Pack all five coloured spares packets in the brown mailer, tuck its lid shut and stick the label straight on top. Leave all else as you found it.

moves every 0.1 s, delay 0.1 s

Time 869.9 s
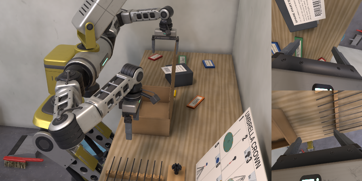C530 R495683504500600500479500402110e449647451 L540686682500600500401500517102e475647708

L533504533500499500500
L532504533500499500492
L532504533
L533504533501499499492
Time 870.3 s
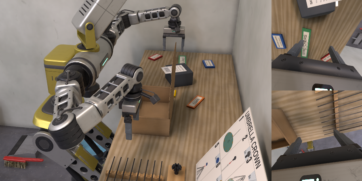C530 R495683504500600500479500402110e449647451 L552688694499600499401499515086e482649706

L532505533501498499500
L529508530
L521519521
L511529511
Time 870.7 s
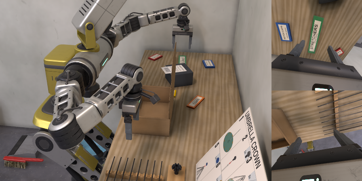C530 R495683504500600500479500402110e449647451 L566692708500600499401500514078e496652701

L504522505
hold
hold
L500500500
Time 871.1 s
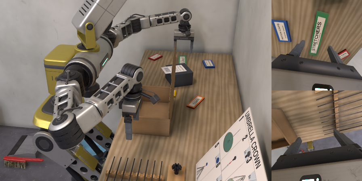C530 R495683504500600500479500402110e449647451 L567698709500600500401500514078e496653701

L500504500
L501520500
L501536500
L501539500
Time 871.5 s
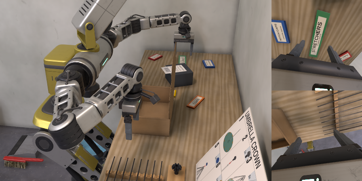C530 R495683504500600500479500402110e449647451 L567706709500600500401500514078e496655701

L500532500500500500483
L500519500
L500509500
hold
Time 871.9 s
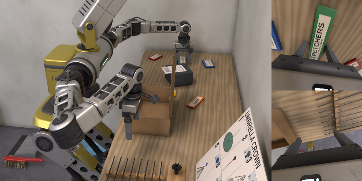C530 R495683504500600500479500402110e449647451 L567715709500600500401500514061e496657701

hold
L500500500500500500475
hold
hold
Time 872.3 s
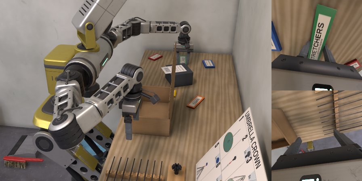C530 R495683504500600500479500402110e449647451 L567716709500600500401500514044e496657701

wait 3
L500477500
L499456499
L494450494
L489458486
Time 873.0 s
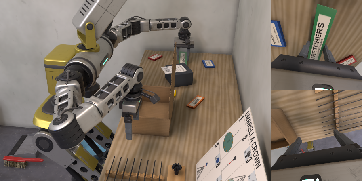C530 R495683504500600500479500402110e449647451 L567706709500600500401500514044e495655701

L481468477
L474476468
L469482463
L467484461
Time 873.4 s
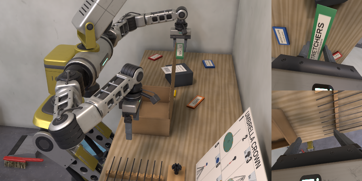C530 R495683504500600500479500402110e449647451 L558691698501600501401501514044e486650705

L467485460
L468485459
L470487458499501501500
L472489456
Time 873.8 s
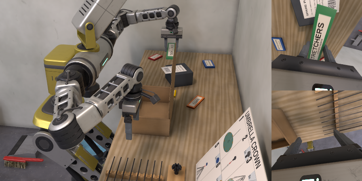C530 R495683504500600500479500402110e449647451 L545685683501600501401500514044e479647707

L474492454
L477495453
L480498452
L482500450499501500500
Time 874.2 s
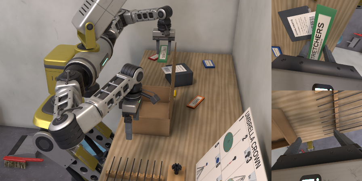C530 R495683504500600500479500402110e449647451 L533681661500600501401500514044e482648706

Re500500501 L484503448e534507489
L486504447e542506485
L487505446e547506479
L487506447
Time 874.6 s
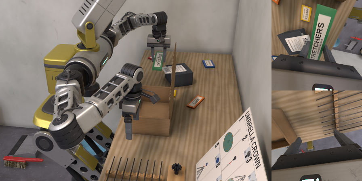C530 R495683504500600500479500402110e449647451 L527682642501600501401501515044e494650702

L487505447
L487505447499501501500e547497462
L487505447e543489459
L487505447e538486455
